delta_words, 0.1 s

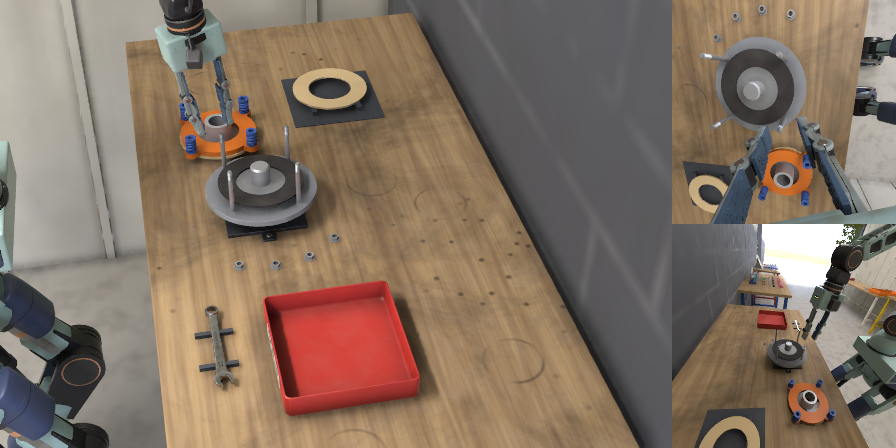R -219 1052 1592, 14 99 4, -88 14 -44, 39. Base. Camera 1231, 0 63 78, 100 1 0

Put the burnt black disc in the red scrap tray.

R right 5 down 17 near 34 tipaway 2 cw 13 tipright 1 B500500500
